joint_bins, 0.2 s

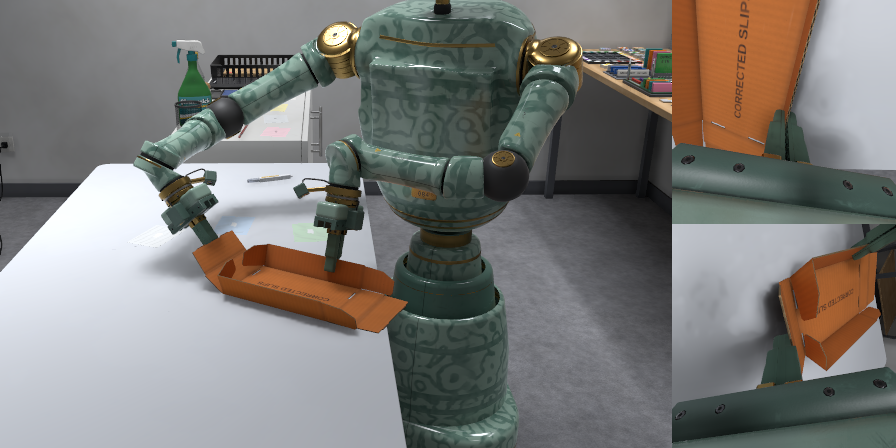R joints 57 46 -47 72 128 -95 -140, 555 -271 808, 0 64 -77, 1 77 64, 0. L joints 72 4 -84 91 79 -112 31, 482 -53 792, 32 0 -95, -95 1 -32, 1. Torso joints 255. Base. Camera 1640 591 1405, -81 -45 -37, -48 88 0

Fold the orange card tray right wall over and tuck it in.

141 131 113 147 117 131 153 0 128 129 129 128 129 128 126 0 128 128 128 128
